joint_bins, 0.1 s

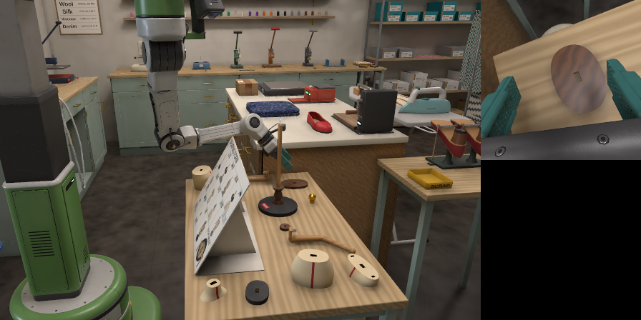R joints -106 30 86 92 -55 -56 -142, 790 226 96, 68 -14 -72, -21 -98 0, 94. Torso joints 503. Base. Camera 412 -1191 654, 12 93 -35, 99 -13 -1

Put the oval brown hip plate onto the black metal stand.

123 120 130 130 140 131 120 255 128 128 128 128
